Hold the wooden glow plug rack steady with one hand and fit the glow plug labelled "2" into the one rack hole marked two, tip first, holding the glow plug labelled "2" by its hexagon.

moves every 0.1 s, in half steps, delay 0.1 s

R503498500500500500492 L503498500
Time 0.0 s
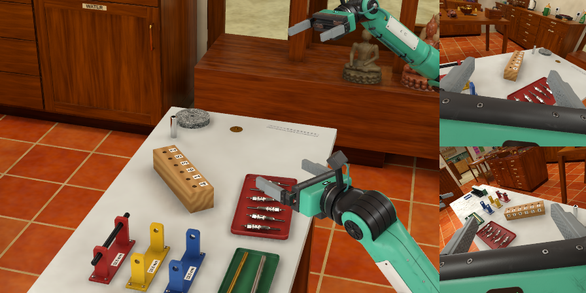C529 R560660700423512437439518577110e676709750 L535677553437508577577504563110e630734477

R499506484502502497500
R494520464504506491491
R487532442508512486500
R483540424508514481492
R481546413509516480500e443502487
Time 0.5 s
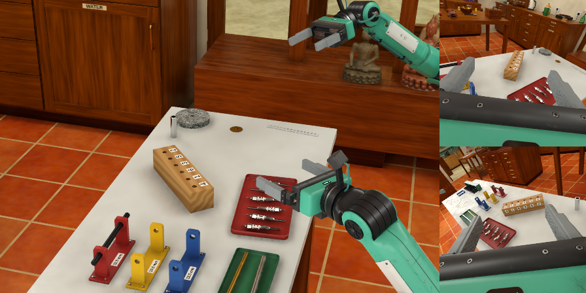C529 R558665691421521442445519581086e674706751 L535677553437508577577504563110e630734477

R480546410511516478492
R480544410511516478500
R480544410509516480492 L501498498
R482544411509516480500
R482544411508514479492
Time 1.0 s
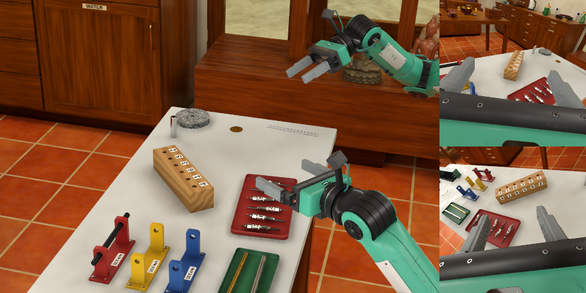C529 R552678667420540456462520590070e655708744 L535677553437508577577504563110e630734477

R480544410508514479500
R482544411511516478492
R482544411511516478500
R482546411511516478492
R482548414511516478500
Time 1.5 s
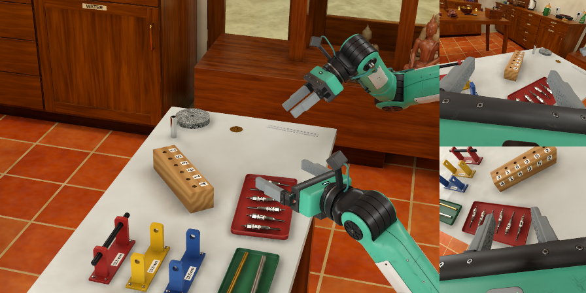C529 R546690643424559472479518596046e630711726 L535677553437508577577503563110e630734477

R482548414511516478492
R484548415509516477500
R486550416510516475495e434464427
R486554419510518475500e433430443
R486558424511518474500e434416444
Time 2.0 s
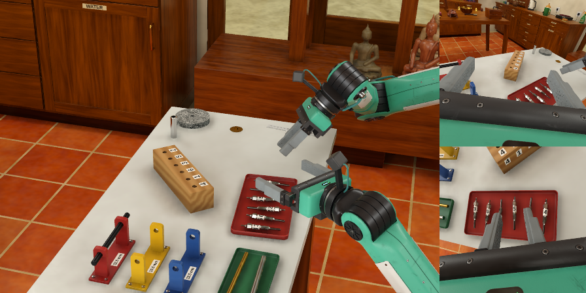C529 R541704620436576490497511599033e611708704 L535677553437508577577503563110e630734477

R490556434510516475500e447438436
R494548447511516478500e460450439
R497538463507512483500e473466452
R498526479504508488500
R500516490502504494500
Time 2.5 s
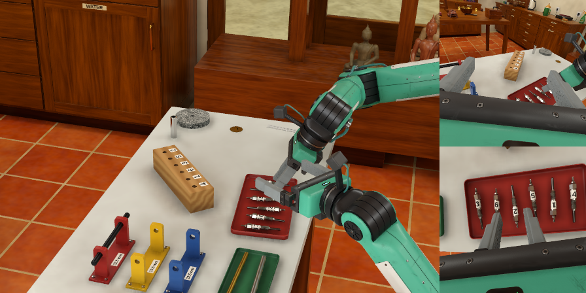C529 R538717606451587506513501599033e598692689 L535677553437508577577503563110e630734477

L503498502
R503498500500500500500
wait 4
R503496502
hold
hold
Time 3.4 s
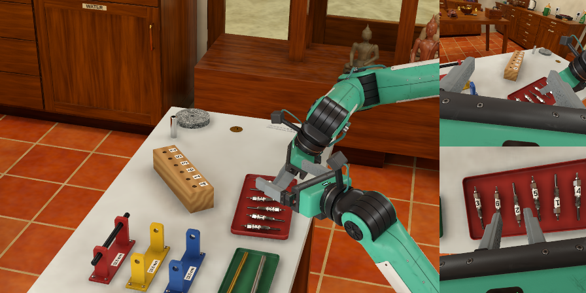C529 R538718605453588507514500599033e597692686 L535677553437508577577503563110e630734477

R503500502500500500489
R504516505
R504536505
R503546507
R504544508
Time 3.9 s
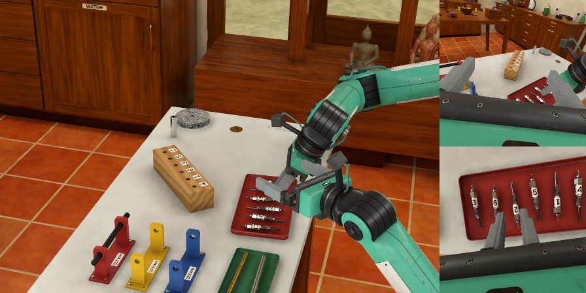C529 R539722605453588507514500599022e598694687 L535677553437508577577503563110e630734477

R503538507
R504532505
R503522502
R503514500
R503506500
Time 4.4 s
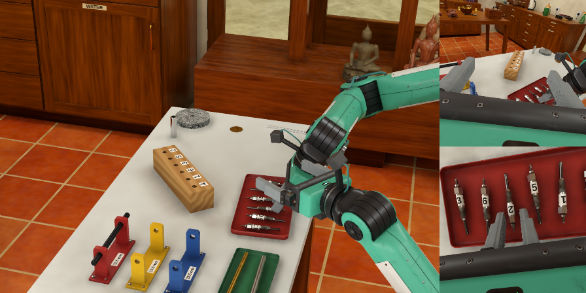C529 R539732607453588507514500599022e600699689 L535677553437508577577503563110e630734477

hold
hold
R502498501498502499478
hold
R502498501500500500500
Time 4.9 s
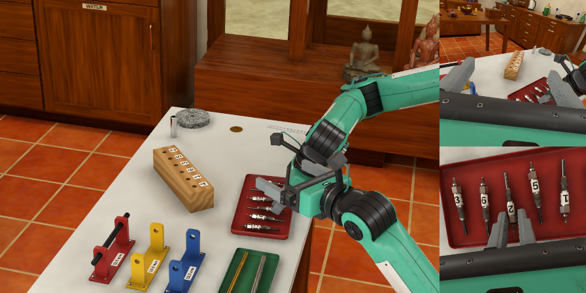C529 R539733607453588507514500599013e600699688 L535677553437508577577503563110e630734477

hold
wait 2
R503494502
R503486502
R502470501
R502448501
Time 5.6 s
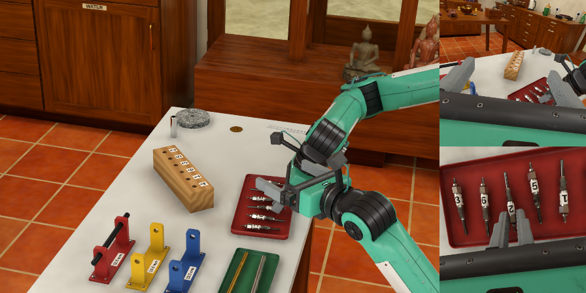C529 R539732607453588507514500599013e600699689 L535677553437508577577503563110e630734477

R502436501
R502436501
R502454501
R502478501
hold
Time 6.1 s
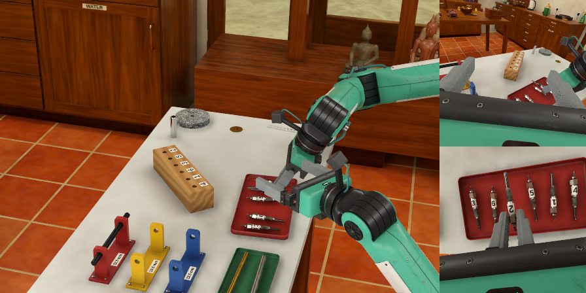C529 R539718607453588507514500599013e598692688 L535677553437508577577503563110e630734477

hold
R499488504494508498500
R494478508488516496500
R491470513482522494500
R487464515477526494500
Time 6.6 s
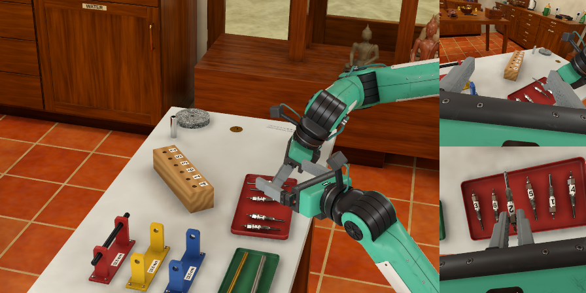C529 R538716607455589506520504598013e598692688 L535677553437508577577503563110e630734477

R482462519476528495500
R478466521476530495500
R477468523477530494500
R473470525476530493500
R472470526475530494500
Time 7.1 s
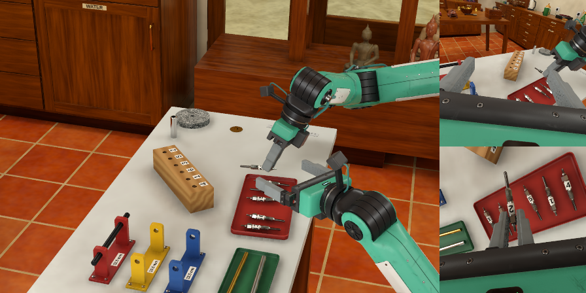C529 R532707612460592497544522587013e598692689 L535677553437508577577503563110e630734477

R469474530476530495500
R466474530476528495500
R466478530477528494500
R464480533476530493500
R461480534476530493500
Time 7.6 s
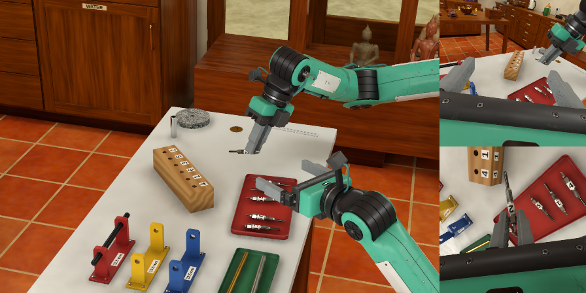C529 R523701619464592487567536565013e598692690 L535677553437508577577503563110e630734477

R460482535476530495500
R461484534476528495500
R460486535476528495500
R459488534477530494500
R457490536477530494500
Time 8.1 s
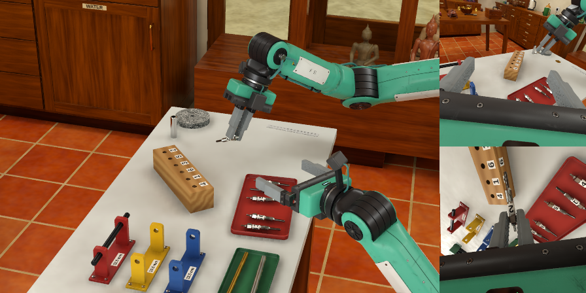C529 R512697628464590476583543536013e599692691 L535677553437508577577503563110e630734477

R459492534475530494500 L502500504
R460492535475530494500 L491508520492502494500
R460494535476530495500e495500489 L477518540484504488495
R457496536477530494500 L460528560476504485500
R460500533477528494500 L451536573471506482500
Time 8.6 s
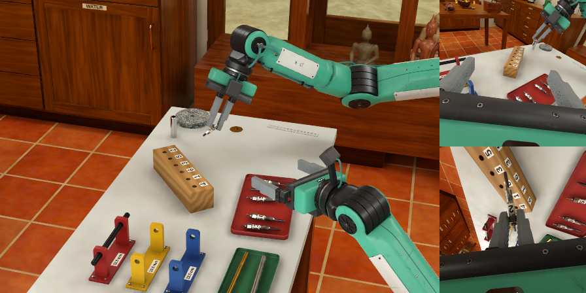C529 R501695637462586466591542502013e598691690 L532679557438515577579504562105e625731475

R461498534476530495500 L445538581468506480500e386452530
R462500532475530494500 L445536584468506480495e384460553
R464502531476530493500 L446534587468506480500e386466571
R465502529477530494500 L445534584466506479500
R468504528476530495500 L447536582467508477500
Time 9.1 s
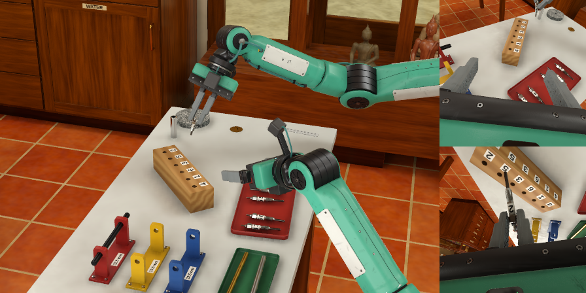C529 R489696645457580459590532469013e597690688 L517689577448545572582505556100e598720484

R469506527476528495500 L448536581469508478495
R472508526476528493500 L452538579468506480500
R474508523476530493500 L455542574468506480500
R478508521476530495500 L458546566468506480500
R480510518476530495500 L463548559469506481500
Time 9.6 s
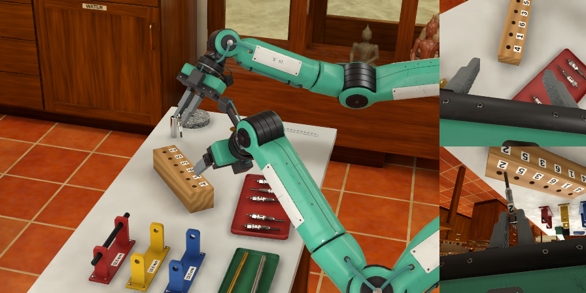C529 R480698652450573454579517441013e596689686 L503701598464574558587503550095e575709508

R484510516479526495500 L471544548473506483500
R487508511483522496500 L479540537476504485497
R493504507488516496500 L487530522481502489500
R498502503491510499500 L495520514487502494500
R500500503496506499500 L500510507
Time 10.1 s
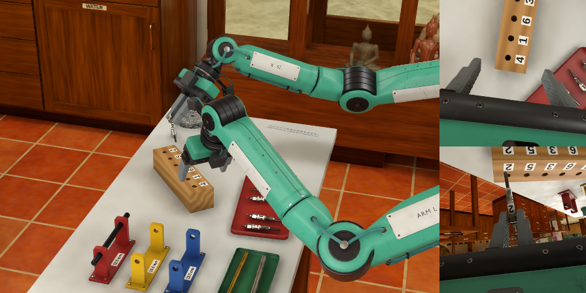C529 R475701655443567453564502424013e597691686 L495712609479589540589500545092e565701526

hold
R504496501 L501498498500500500500
hold
hold
hold
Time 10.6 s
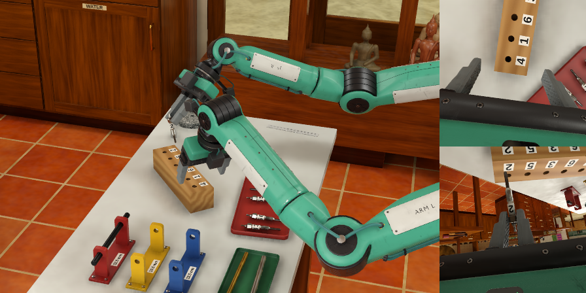C529 R475701656442567454562500422013e597692686 L495714609481591538589500545092e565700528

hold
hold
L504496501
hold
R506496499
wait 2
L500520507e504514515
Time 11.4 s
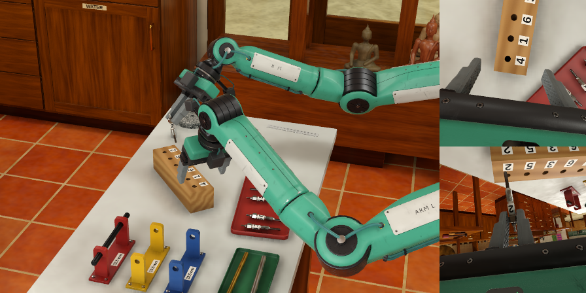C529 R475701655442567454562500422013e597692686 L495714609481591538589500545092e565700528

R503498500 L496542512
R498500499494500505500 L494554515501498498500
R497500498489500512500 L495550514
R497500498488500514500 L496546512
R496498495488500516500 L499538509499500502487
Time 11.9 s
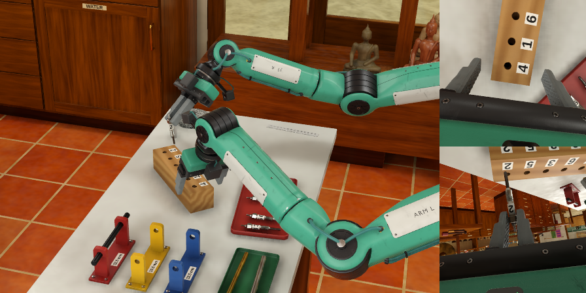C529 R475701655439563451562499422013e598694686 L493724612481591538589499546092e567705530

R496500495488502516500 L500526503
R495500497490502515500 L502516501500500500460
R493502493491500509500 L502504501500500500460
R491506489 L503500502500500500460
R493506493499500502500 L503500502500500500490
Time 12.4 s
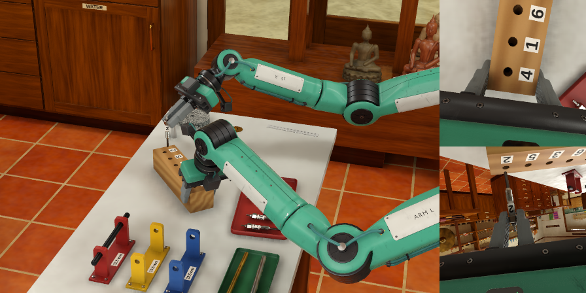C529 R473702653433550446562499422013e600701686 L493731613481591538589500545060e568707531

R498502496 L503500502500500500490
L503500502500500500490
R503498500
hold
hold
hold
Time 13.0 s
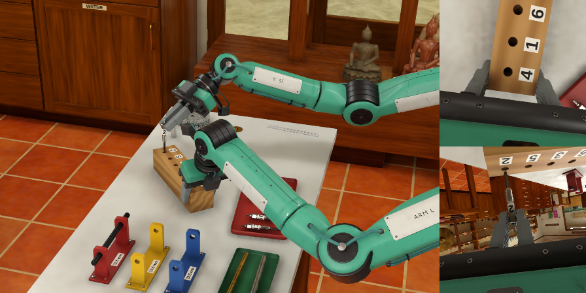C529 R471703652432550446562500422013e600700684 L493731613481591538589500546060e568707531

hold
R503500502
R503504502
R503508502
R503508500
R503508500
R503510500
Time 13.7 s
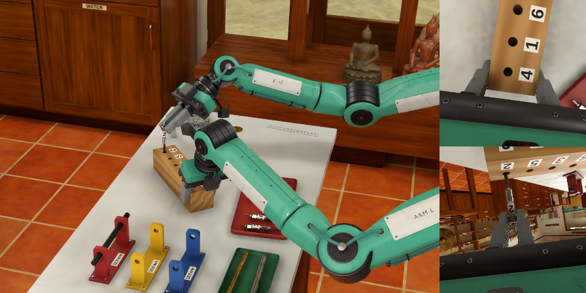C529 R471705652432550446562499422013e600700684 L493731613481591538589500546060e568707531

R504510501
R504508501
R503508502
R503508502
R503508500
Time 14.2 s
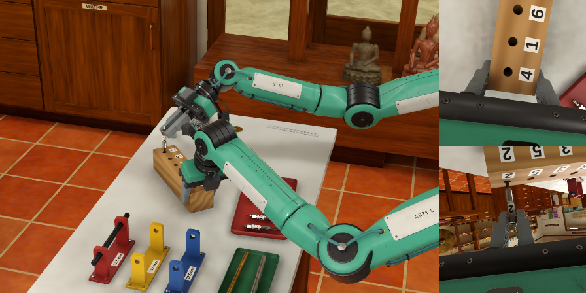C529 R471708652432550446562499422013e600702684 L493731613481591538589500546060e568707531

R503508500
R504508501
R503508502
R503508502
R503508500
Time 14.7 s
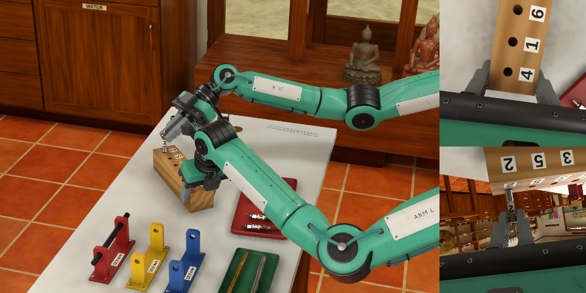C529 R471711652432550446562499422013e601703684 L493731613481591538589500546060e568707531

R504508501
R504508501
R503508502
R503510500
R503508500
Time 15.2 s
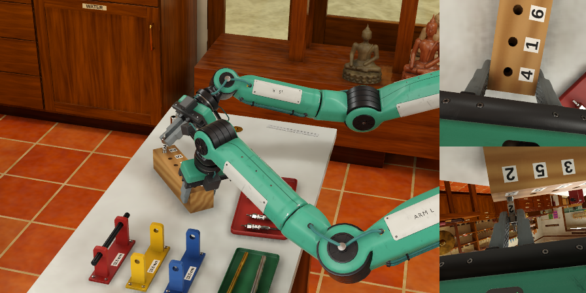C529 R471714652432550445563500422013e601704683 L493731613481591538589500546060e568707531

R504506501
R503504502
R503504502
R503506500
R503508500
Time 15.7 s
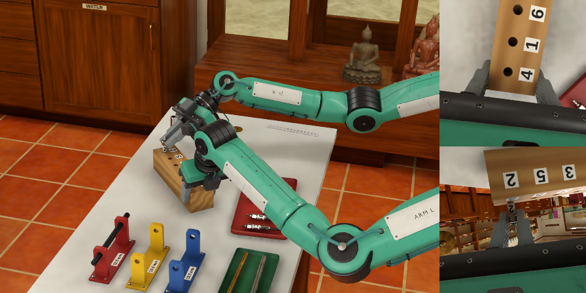C529 R471715652432549445563499422013e601704683 L493731613481591538589500546060e568707531

R503498500 L502498501
hold
hold
hold
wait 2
R503498502500500500521
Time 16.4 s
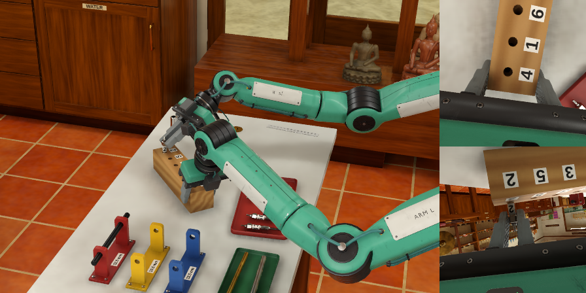C529 R471715652432550446562500422013e601704683 L493731613481591538589500546060e568707531

hold
R504498501
hold
L502498501500500500533
hold
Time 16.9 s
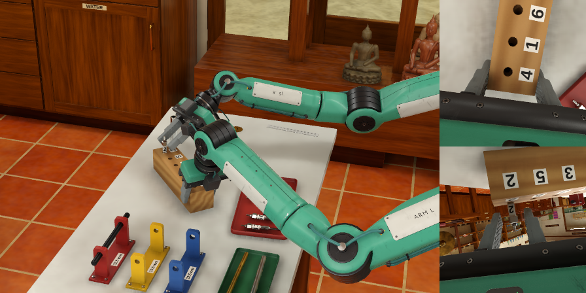C529 R471715652432550446562500422034e601704683 L493731613481591538589500546060e568707531

R502498501
hold
R504496501 L503496500
R509486504
R514474508 L503494500
